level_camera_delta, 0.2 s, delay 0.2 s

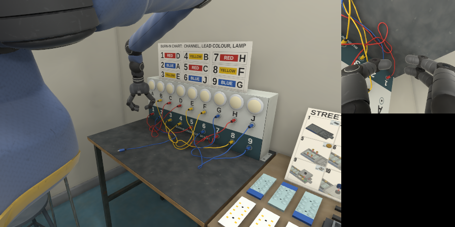R -174 360 1123, 2 98 22, -100 3 -6, 30, tips 0 -27 158, 15 25 160, -15 26 160. Base. Camera 511, 0 33 94, 100 1 0

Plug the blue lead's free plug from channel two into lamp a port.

R476535421494418499499t500500500i500500500m500500500 B500500500
